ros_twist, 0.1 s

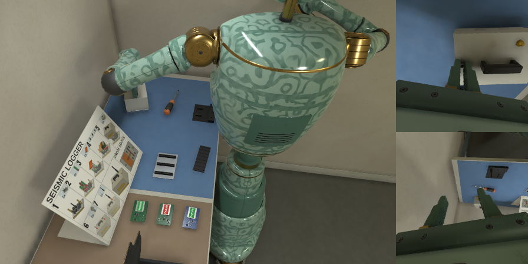R 397 -124 392, 24 46 -85, -97 1 -26, 58. L 302 520 108, 2 0 -100, 100 -5 2, 8. Base. Camera -752 301 1040, 66 -6 -75, -4 -100 5

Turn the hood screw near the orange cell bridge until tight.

right_twist: {linear: {x: 0.000, y: 0.000, z: 0.000}, angular: {x: 0.00, y: 0.00, z: 0.00}}
right_gripper: {position: 0.058}
left_twist: {linear: {x: -0.001, y: 0.003, z: 0.000}, angular: {x: 0.04, y: 0.00, z: -2.07}}
left_gripper: {position: 0.000}
cmd_vel: {linear: {x: 0.000, y: 0.000}, angular: {z: 0.00}}
